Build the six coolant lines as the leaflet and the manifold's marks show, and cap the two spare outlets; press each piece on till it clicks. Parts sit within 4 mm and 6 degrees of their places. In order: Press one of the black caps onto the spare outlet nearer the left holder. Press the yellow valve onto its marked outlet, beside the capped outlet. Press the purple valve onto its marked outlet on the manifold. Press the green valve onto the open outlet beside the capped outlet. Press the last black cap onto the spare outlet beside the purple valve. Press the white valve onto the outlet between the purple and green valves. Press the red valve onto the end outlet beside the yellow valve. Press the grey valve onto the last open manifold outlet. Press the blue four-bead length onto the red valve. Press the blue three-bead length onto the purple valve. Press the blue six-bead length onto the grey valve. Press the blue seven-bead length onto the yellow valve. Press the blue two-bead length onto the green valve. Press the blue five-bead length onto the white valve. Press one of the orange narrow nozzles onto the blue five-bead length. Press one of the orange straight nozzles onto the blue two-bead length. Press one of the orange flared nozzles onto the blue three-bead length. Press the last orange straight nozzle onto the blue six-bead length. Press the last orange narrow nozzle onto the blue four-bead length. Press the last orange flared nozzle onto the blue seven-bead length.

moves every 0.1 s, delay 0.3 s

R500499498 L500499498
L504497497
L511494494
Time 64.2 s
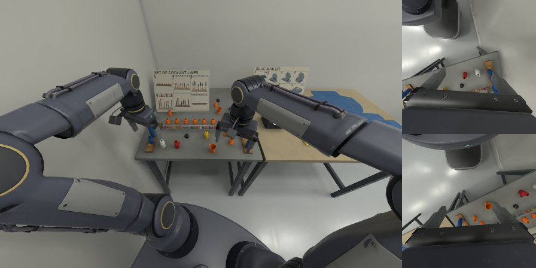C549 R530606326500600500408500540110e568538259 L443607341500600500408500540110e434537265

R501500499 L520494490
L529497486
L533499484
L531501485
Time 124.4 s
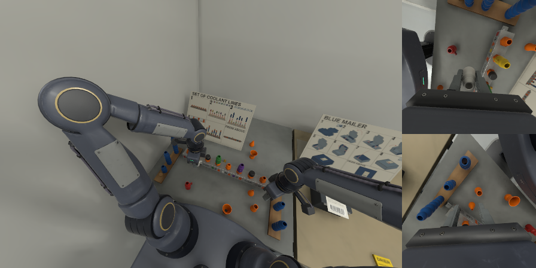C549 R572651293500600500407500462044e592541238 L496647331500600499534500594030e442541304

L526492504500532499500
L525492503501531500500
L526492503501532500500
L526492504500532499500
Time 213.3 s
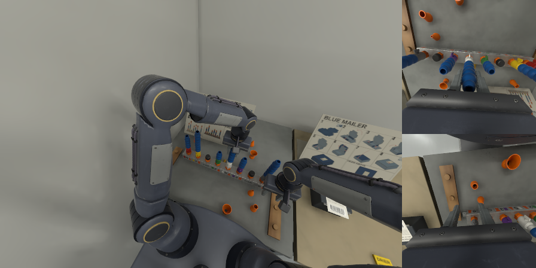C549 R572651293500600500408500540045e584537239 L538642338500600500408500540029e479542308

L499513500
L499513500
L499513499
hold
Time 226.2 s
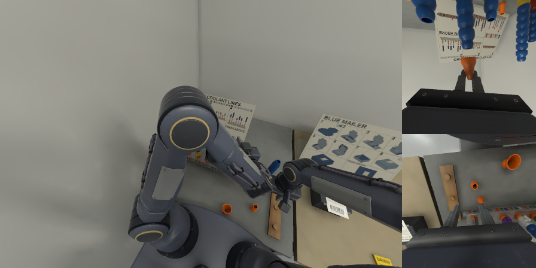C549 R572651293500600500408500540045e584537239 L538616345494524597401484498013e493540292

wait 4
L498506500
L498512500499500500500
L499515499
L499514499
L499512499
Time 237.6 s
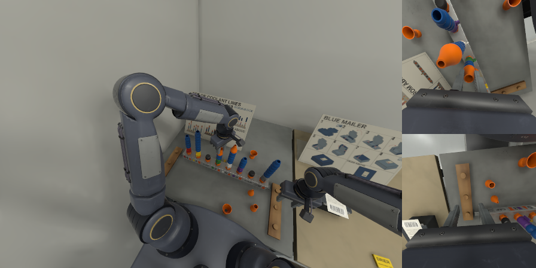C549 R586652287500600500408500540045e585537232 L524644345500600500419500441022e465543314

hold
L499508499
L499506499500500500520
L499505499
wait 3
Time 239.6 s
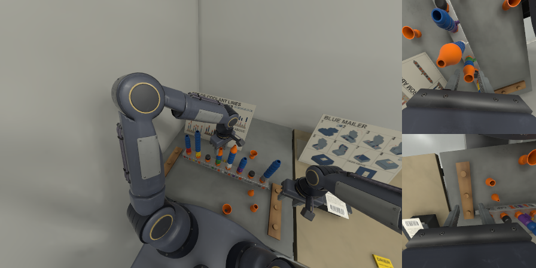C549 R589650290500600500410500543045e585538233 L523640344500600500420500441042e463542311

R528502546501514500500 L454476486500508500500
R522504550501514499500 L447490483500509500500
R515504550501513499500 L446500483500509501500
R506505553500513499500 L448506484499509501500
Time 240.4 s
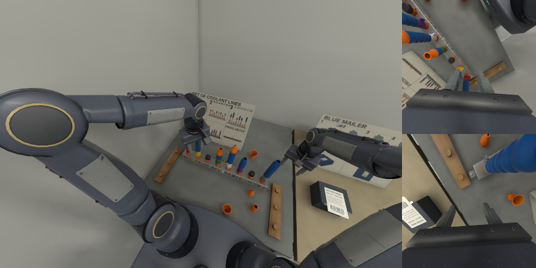C549 R605653330500600499433501575066e592550267 L488626334501600500409501459042e437537284

R465511541501514499500
R464515535501513500500
R464520531501512500500
R470525523501509500500
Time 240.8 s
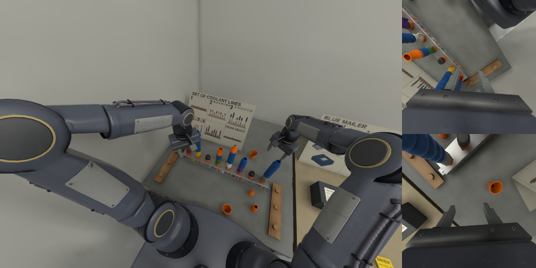C549 R594656350500600500450501587066e584558283 L483630332500600500407500462042e435537280

R478527515501506500500
R489522506501503500500
R495516502
R499507500500501500500
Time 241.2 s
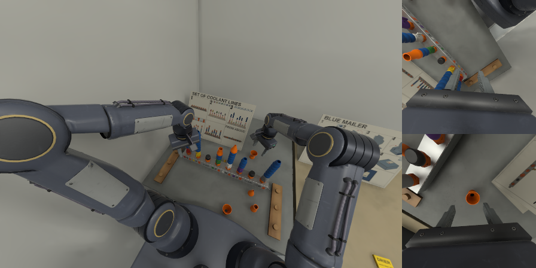C549 R581667361500600500462500593066e577567294 L483630332500600500407500462042e435537280

hold
hold
hold
hold
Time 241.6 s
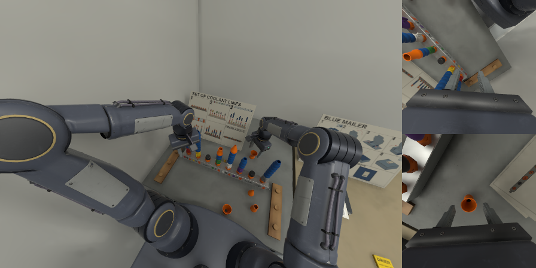C549 R580671362500600500464500593066e576569296 L483630332500600500407500462042e435537280

R501512498
R501525498
R500531498500499500500
R500528499500499500460
R500521498500500500460
R500511499501500500460
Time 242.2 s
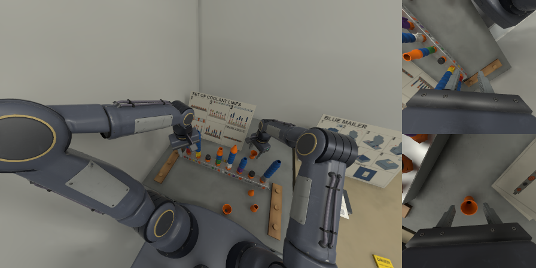C549 R580678361500600500464500593066e576573299 L483630332500600500407500462042e435537280

R500504499501500500460
R500501499500500500460
R500500499500500500490
R500500499500500501490
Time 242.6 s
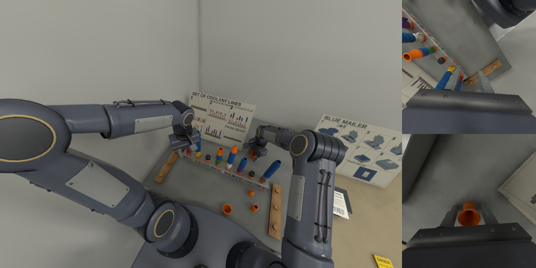C549 R580686361500600500463500593042e577577301 L483630332500600500407500462042e435537280

R500500499500500500490
R500500499500500500500
hold
hold
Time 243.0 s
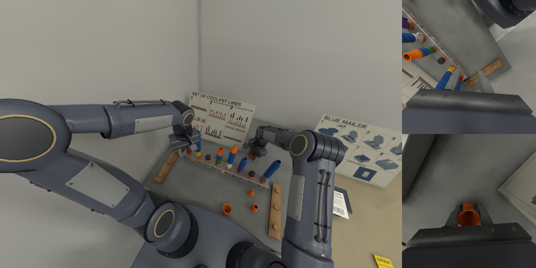C549 R580686361500600500464500593040e577577301 L483630332500600500407500462042e435537280

R500489499
R500477498
R498462498
R497453496500501500500
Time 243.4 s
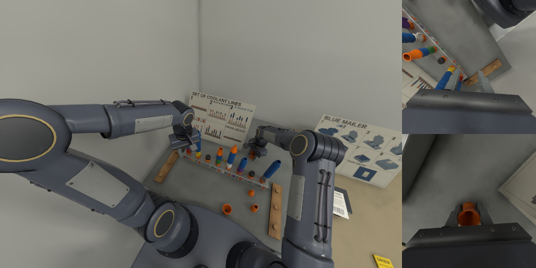C549 R580684361500600500463500593040e577576300 L483630332500600500407500462042e435537280

R495448494e500473481
R494448492500502500500
R492451489499503500500
R488452487499503500500
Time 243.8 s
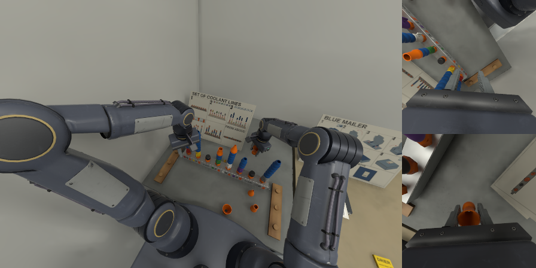C549 R579666360500600501464499593040e576565293 L483630332500600500407500462042e435537280

R485454483500504500500
R481457479500505500500
R477462474500506500500
R474467471499507500500
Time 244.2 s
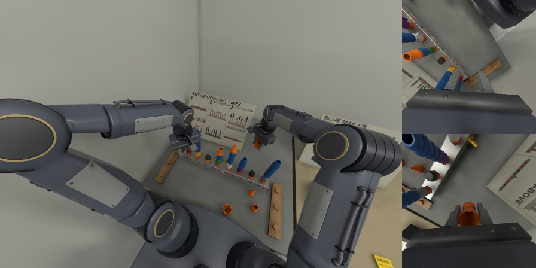C549 R574646355500600500469500595040e574554283 L483630332500600500407500462042e435537280

R471471468499508500500
R470476467500508500500
R471484469500508501500
R475491472500507501500
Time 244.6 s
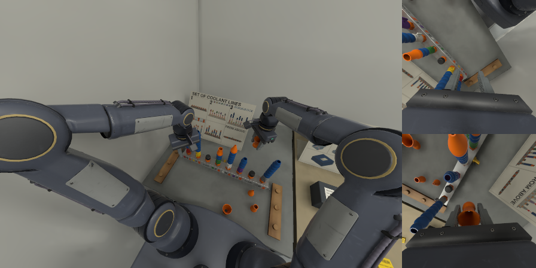C549 R563631344500600500479500598040e569544271 L483630332500600500407500462042e435537280

R483501481499504500500
R491507489499502500500
R496507495
hold
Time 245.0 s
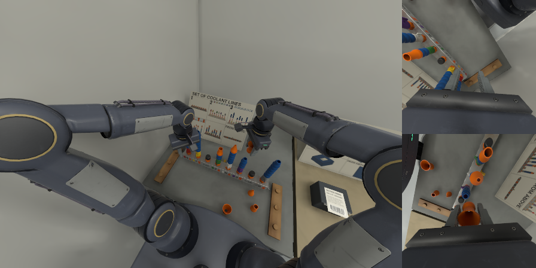C549 R553627333500600500488500599040e567539262 L483630332500600500407500462042e435537281

hold
hold
hold
R501518499501500500500
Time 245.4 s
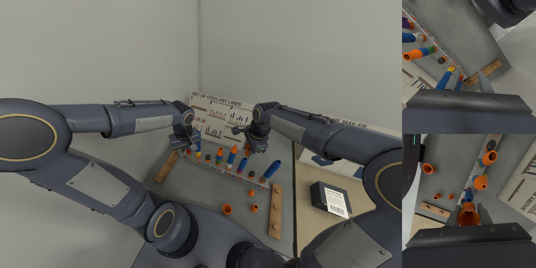C549 R552629332500600500489500599040e566539262 L483630332500600500407500462042e435537281

R501535499
R500533499
R500519499
R500512499
R500511499
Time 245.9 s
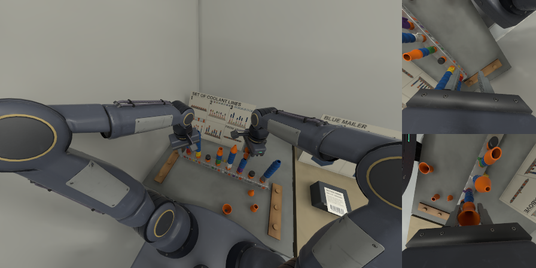C549 R552639332500600500489500599039e566541266 L483630332500600500407500462042e435537281

R501513499 L500500499
R501514499
R501512499
hold
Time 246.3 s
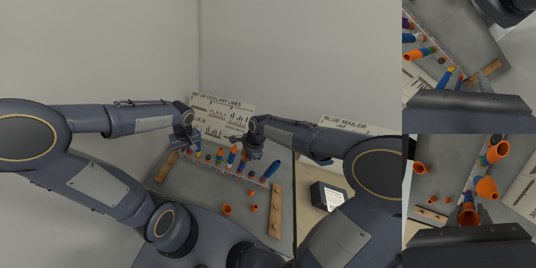C549 R552643332500600501489499599039e565541268 L483630333500600500407500462042e435537281

hold
R501512498
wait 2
R501509498
R501506499499500499516
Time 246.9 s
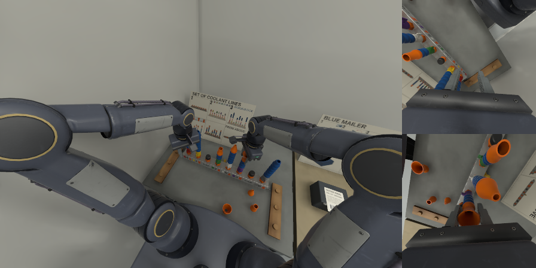C549 R552643333500600501489499599039e566541268 L483630332500600500407500462042e436537281

hold
hold
R500505499
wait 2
R500499498
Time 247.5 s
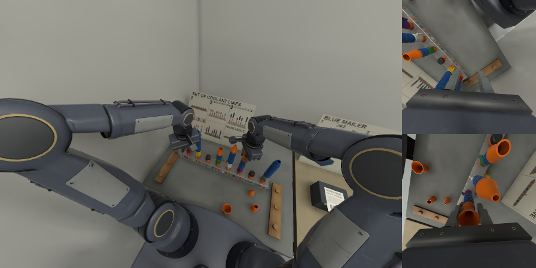C549 R552644332501600501489500599046e565542268 L483630332500600500407500462042e435537281

hold
hold
hold
hold
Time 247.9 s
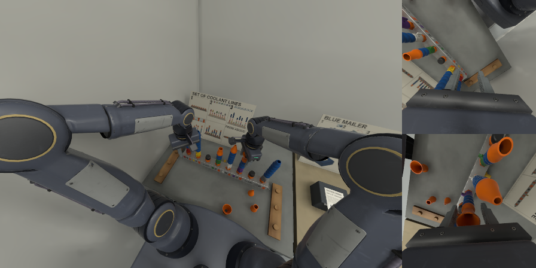C549 R552645332501600500489500599055e565542268 L483630332500600500407500462042e435537280

hold
R501499498
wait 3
R500489499500500500496
R500475499
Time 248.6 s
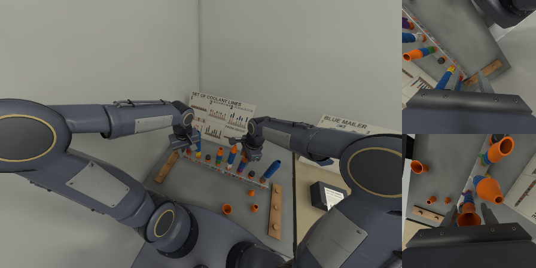C549 R552644332501600500489500599055e565542268 L483630332500600500407500462042e435537280

R500461498
R501454495500499501500
R504458483500494501500
R508469469500489500500
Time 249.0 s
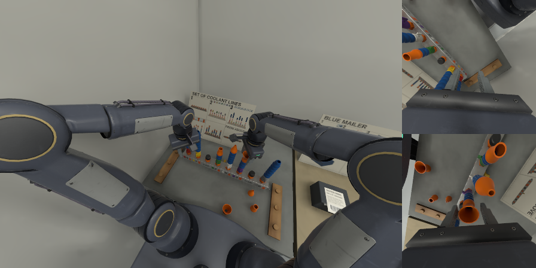C549 R552635332501600500489500599051e566539263 L483630332500600500407500462042e435537280

R511491457500486500500
R513510453500485500500
R513523454499485500500
R512529456499485500500
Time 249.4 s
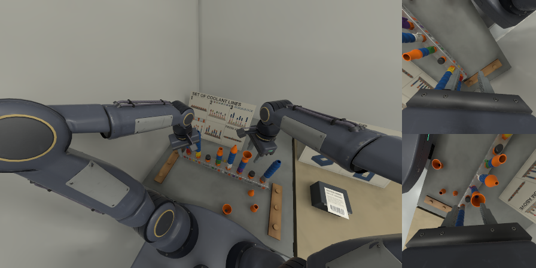C549 R555623320500600501475499597051e571535248 L483630332500600500407500462042e435537281

R510534460500487500500
R509538463500488500500
R508541469500490500500
R507545474500491500500
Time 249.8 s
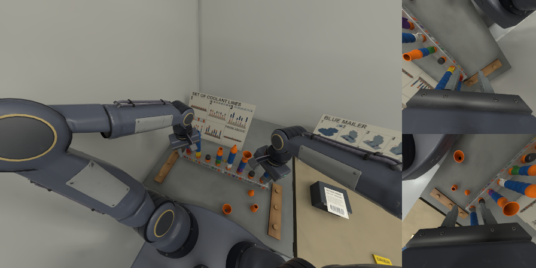C549 R560635302500600501455499589051e576535237 L483630332500600500407500462042e435537281

R505549480500493500500
R503548485500496500500
R502545489500497500500
R501537494
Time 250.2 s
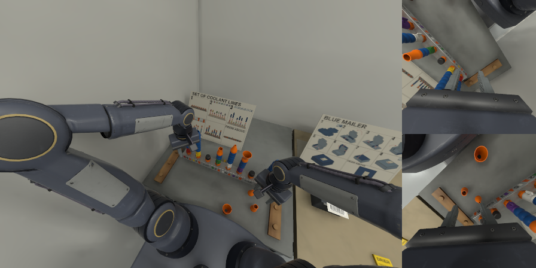C549 R563654291500600501443499582051e577536242 L483630332500600500407500462042e435537281

R500525497
R500516498
R500508498
hold
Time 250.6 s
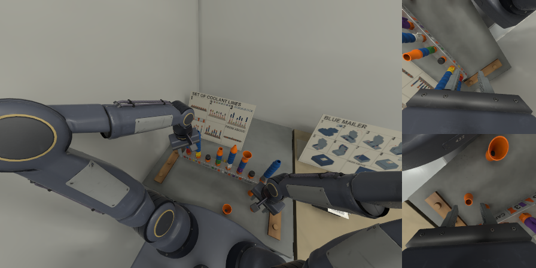C549 R564670288499600500441499581051e574539259 L483630332500600500407500462042e435537281

hold
hold
hold
R500499500
hold
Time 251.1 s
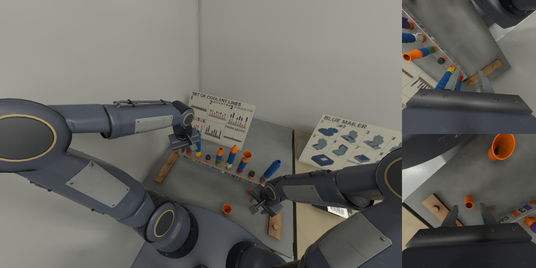C549 R564672288499600501441499581051e573540262 L483630332500600500407500462042e435537281

R500500500
hold
hold
hold
R499506499
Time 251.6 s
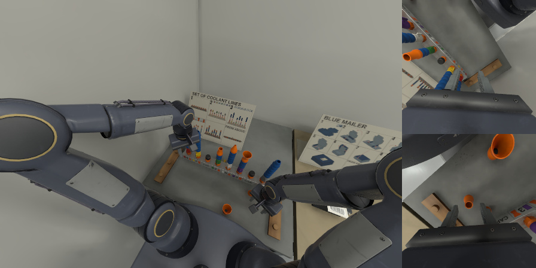C549 R564673289499600501441499581051e573541262 L483630332500600500407500462042e435537281

R499514499500500499500
R499518499
R499516499500499500460
R500511498500500500460
R500507498500500500460
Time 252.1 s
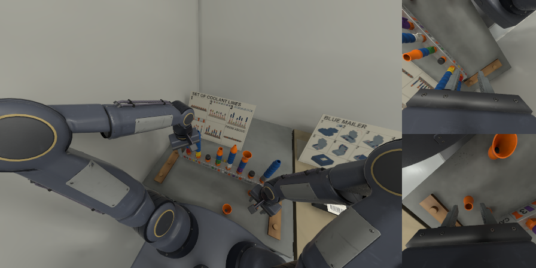C549 R564677289500600500441500581051e570543270 L483630332500600500407500462042e435537281

hold
hold
R500499500500500500460
R500499499500500500472
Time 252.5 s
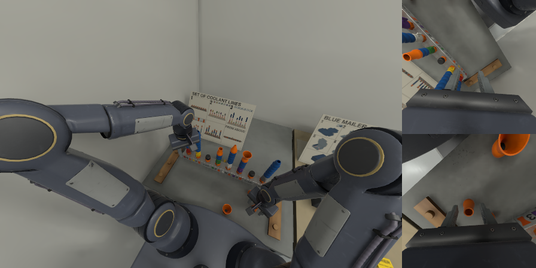C549 R563681288500600500441500580049e569546274 L483630332500600500407500462042e435537281

R500500499
hold
hold
hold
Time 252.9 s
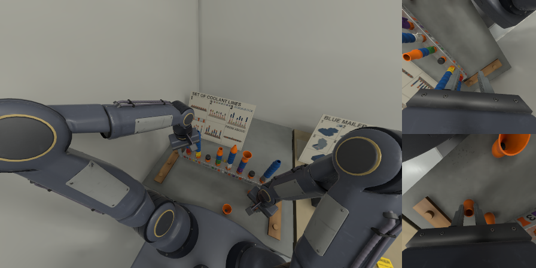C549 R563681288500600500441500580022e569546274 L483630332500600500407500462042e435537281

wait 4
R500488498
R501475499
R501460500e521480447
R502451502500499500500e521481438
R503446504500497500500
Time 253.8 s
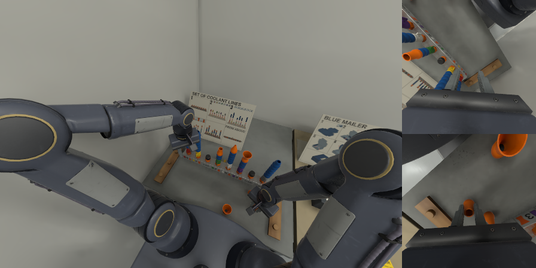C549 R564676288500600500441500580022e571542267 L483630332500600500407500462042e435537280

R503446506500496500500
R505447508500496500500
R506447511499495500500
R508448515499492500500
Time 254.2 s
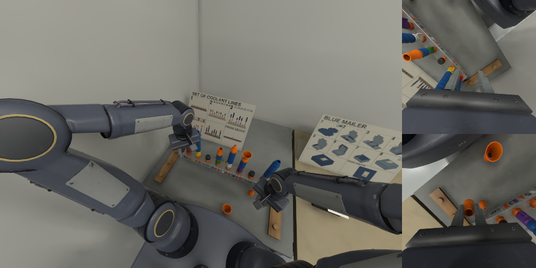C549 R565654290500600501438500578022e578536241 L483630332500600500407500462042e435537281

R510450519500490500500
R513452524500488500500
R515456528500486500500
R517461533500485500500
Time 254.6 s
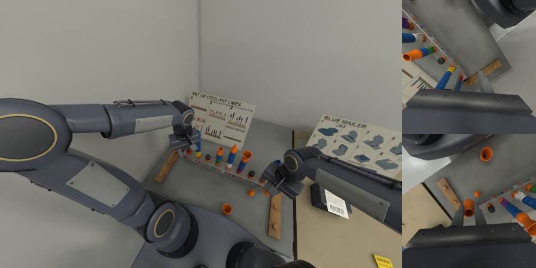C549 R568632296500600501430500571022e580535229 L483630332500600500407500462042e435537281

R519465536500483499500
R519475535500483499500
R517487531500485500500
R511501521500490500500
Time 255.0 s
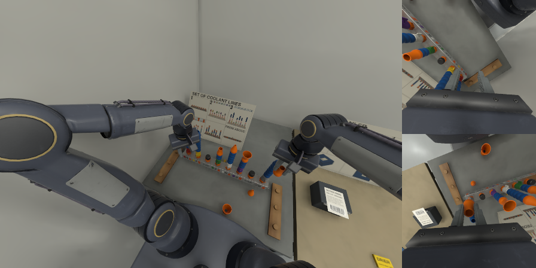C549 R575615310500600500416500554022e580535234 L483630332500600500407500462042e435537281

R505511509500495500500
R501509501
hold
R500500499
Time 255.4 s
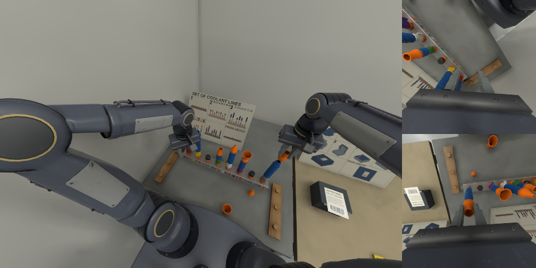C549 R580614319500600500409500541022e580537243 L483630332500600500407500462042e435537280

hold
hold
hold
R499506498501500499500
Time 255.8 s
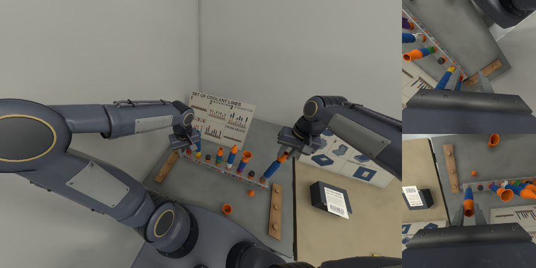C549 R580615319500600500408500540022e580537244 L483630332500600500407500462042e435537281

R499513498
R499515499
R500514499
R500512499
R500511499
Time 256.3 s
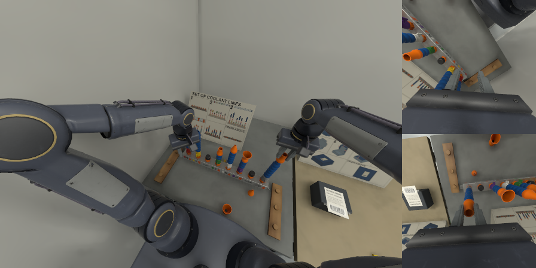C549 R580619319501600500408500540022e580537244 L483630332500600500407500462042e435537281

R500513499
R500514499
R500512499
hold
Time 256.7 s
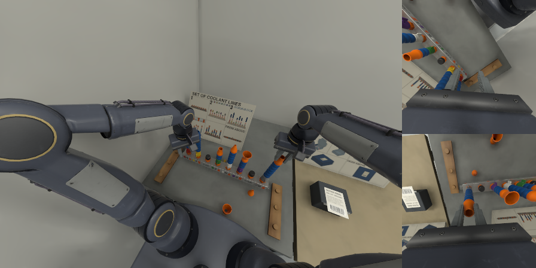C549 R580623320501600501408500540022e580537246 L483630332500600500407500462042e435537281

hold
hold
hold
R499508498
R499506498499500501520
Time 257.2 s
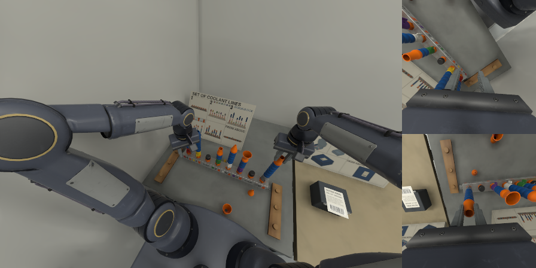C549 R580623320501600502408500540022e580537246 L483630332500600500407500462042e436537281

R499505498
hold
hold
R500504499
hold
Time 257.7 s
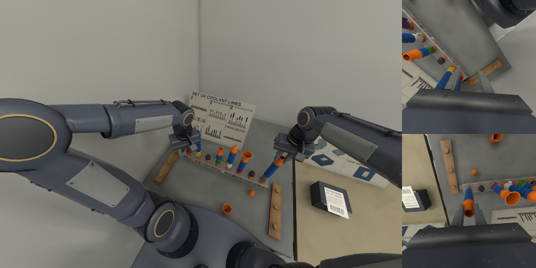C549 R580623319501600501408500540026e580537245 L483630332500600500407500462042e435537281

hold
hold
hold
R499489499 L510499496500502500514
R500478498 L522500492501504500500
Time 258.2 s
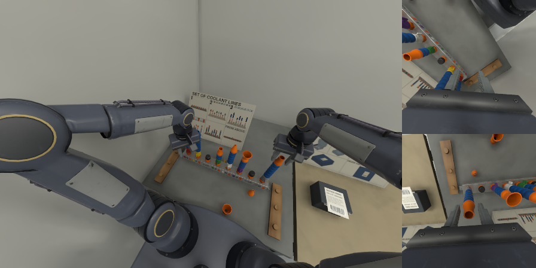C549 R580624319500600501408500540042e580537246 L483630332500600500407500462042e435537281

R504468492 L535505488503507501500
R509466484 L544512486503508501500
R515477472 L550516484503509501500
R520495462 L550517484504510501500
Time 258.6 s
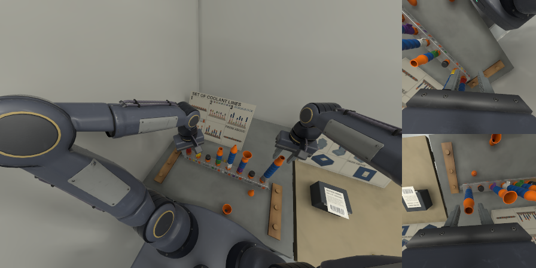C549 R581617318500600501408500540042e580536242 L491631330499600502405500467043e438536284

R523507457 L550518483504510500500
R523513458 L548518484503509500500
R522517459 L549519485503509500500
R521518461 L548519485504509500500
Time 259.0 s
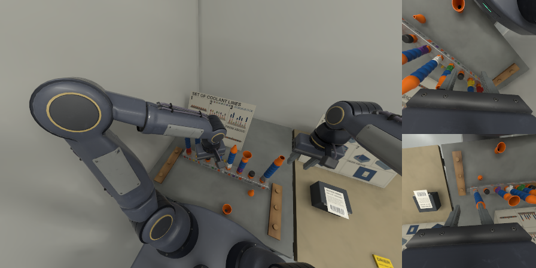C549 R588612304500600501408500540042e581536227 L512638323498600507402499481056e451537298

R519518462 L549520484504510499500
R517516467 L547520485503510499500
R512514475 L547522486503509499500e550516510
R508512484 L546524486504509499500e551519506
